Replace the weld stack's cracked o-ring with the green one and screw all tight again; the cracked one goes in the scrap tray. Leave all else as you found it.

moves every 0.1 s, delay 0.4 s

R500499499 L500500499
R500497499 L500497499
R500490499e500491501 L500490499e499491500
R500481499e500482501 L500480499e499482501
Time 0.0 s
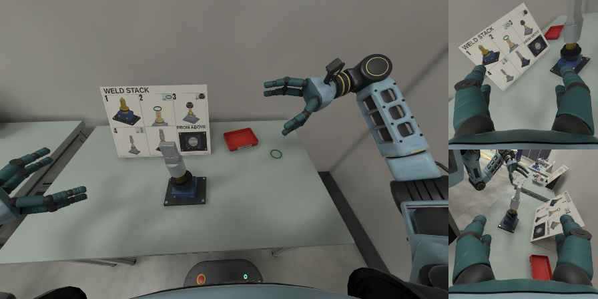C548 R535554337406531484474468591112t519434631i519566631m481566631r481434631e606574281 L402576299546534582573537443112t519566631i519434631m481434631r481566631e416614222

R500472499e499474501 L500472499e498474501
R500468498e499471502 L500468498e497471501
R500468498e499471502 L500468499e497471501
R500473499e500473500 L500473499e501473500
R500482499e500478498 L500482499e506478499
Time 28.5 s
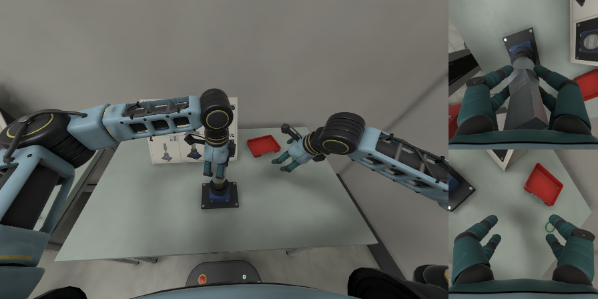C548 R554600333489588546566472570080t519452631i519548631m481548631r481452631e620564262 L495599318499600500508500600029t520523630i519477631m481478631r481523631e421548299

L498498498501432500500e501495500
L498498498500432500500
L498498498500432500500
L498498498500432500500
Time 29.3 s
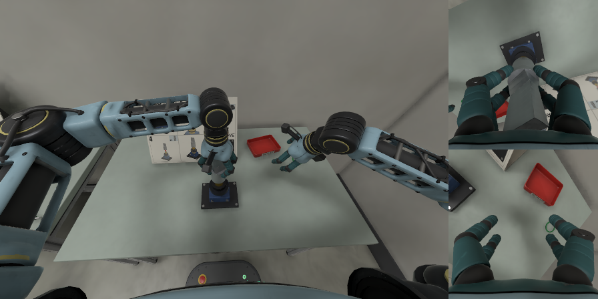C548 R554600333489588546566472570080t519452631i519548631m481548631r481452631e620564262 L494598319500600500400500509029t519523630i519477631m481478631r481523631e420546299

L499498497500432500500e501496500
L499498497500432500500
L499498497500432500500
L499498498500432500500
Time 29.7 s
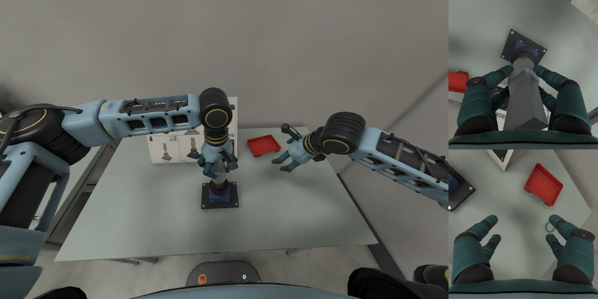C548 R554600333489588546566472570080t519452631i519548631m481548631r481452631e620564262 L494598319500600500423500436029t519523630i519477631m481478631r481523631e420545299

L499498498500432500500e502495500
L499497498500432500500
L499497498500432500500
L499497498500432500500
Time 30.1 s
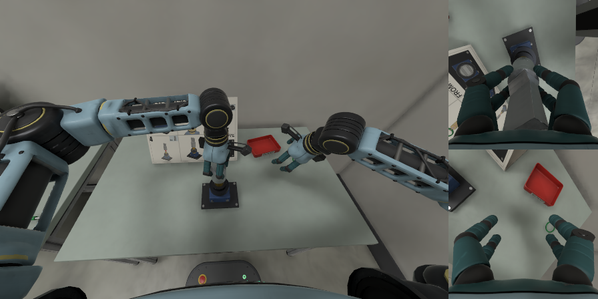C548 R554600333489588546566472570080t519452631i519548631m481548631r481452631e620564262 L495599318500600500491500400029t519523630i519477631m481478631r481523631e420544299

L499497498500432500500e500493499
L499497498500436500500
L499498498500454500500
L499498498500475500500
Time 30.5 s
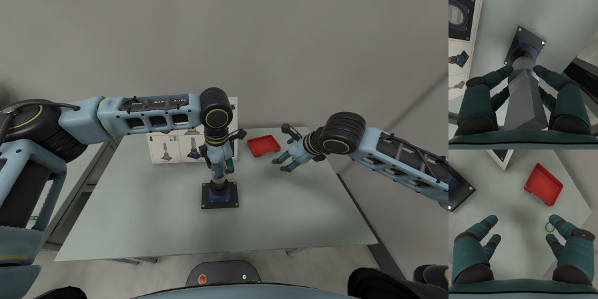C548 R554600333489588546566472570080t519452631i519548631m481548631r481452631e620564262 L495598319500600500564500423029t519523630i519477631m481478631r481523631e421543299

hold
hold
Lt499479492i501534483m501532484r501466484
Lt499481494i501530486m501529487r501470487
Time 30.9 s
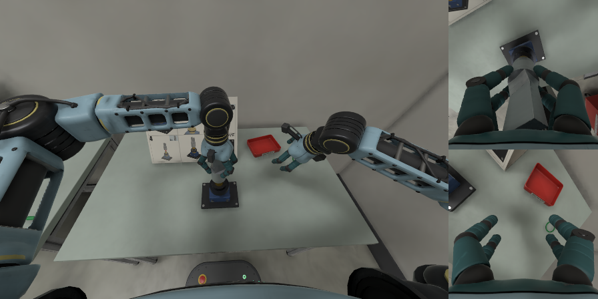C548 R554600333489588546566472570080t519452631i519548631m481548631r481452631e620564262 L495598319500600500596500471029t519523630i519477631m481478631r481523631e421541299

R492499497498501500500 L499494499
R479499493495503500500 L499487499i501530486m501529487
R461500489491505500500 L492482499502504500500t499479492i501532485m501530486r501468485
R444501485487507500500 L480481501504511499500i501532485m501530486r501468485
R432501483484509500500 L462486504508520500500t499477491i501535482m501534483r501464482
